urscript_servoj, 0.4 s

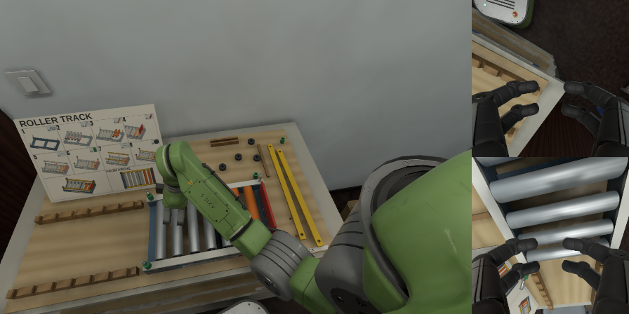R joints -22 -22 72 62 141 130 3, 458 -5 985, 8 18 -98, -90 43 1, 32, tips 19 -24 130, 18 24 130, -18 24 131, -18 -24 130. L joints 45 -8 69 57 108 161 -14, 382 504 1029, 0 0 -100, -23 97 0, 32, tips 19 24 131, 18 -23 131, -18 -24 131, -18 24 130. Torso joints 804. Base. Head -26 52. Camera 100 -31 1644, 55 -27 -79, -44 -90 0
servoj([-0.3885, -0.3848, 1.2561, 1.0761, 2.4629, 2.2682, 0.0538]) # right
rq_move(191) # right
set_thumb([0.019, -0.024, 0.130]) # right
set_index([0.018, 0.024, 0.130]) # right
set_middle([-0.018, 0.024, 0.131]) # right
set_ring([-0.018, -0.024, 0.130]) # right
servoj([0.7940, -0.1421, 1.2053, 0.9869, 1.8875, 2.8149, -0.2486]) # left
rq_move(191) # left
set_thumb([0.019, 0.024, 0.131]) # left
set_index([0.018, -0.023, 0.131]) # left
set_middle([-0.018, -0.024, 0.131]) # left
set_ring([-0.018, 0.024, 0.130]) # left
set_torso([0.804])
set_base([0.000, 0.000, 0.0000])
set_head([-0.4536, 0.9067])

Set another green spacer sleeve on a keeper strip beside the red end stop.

servoj([-0.1933, -0.3103, 1.1934, 1.0326, 2.3842, 2.2717, 0.2099]) # right
rq_move(189) # left
set_index([0.018, -0.024, 0.131]) # left
set_ring([-0.018, 0.024, 0.131]) # left
set_base([0.000, 0.000, -0.0002])
set_head([-0.4506, 0.9065])
